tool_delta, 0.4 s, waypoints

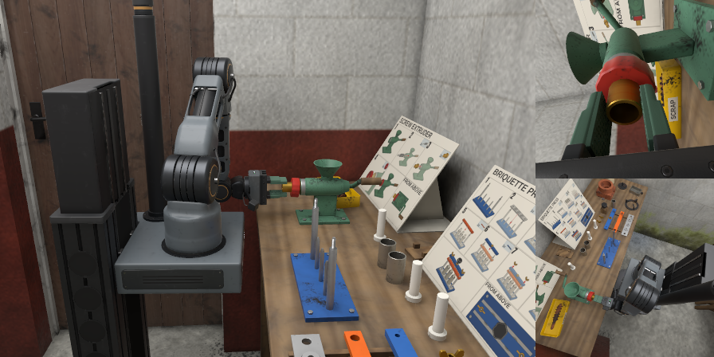R 49 461 1271, 100 0 7, 0 100 0, 31. Base. Camera 1366, 0 32 95, 100 -1 0

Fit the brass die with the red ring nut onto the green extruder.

R500499509499501500469 B500500500
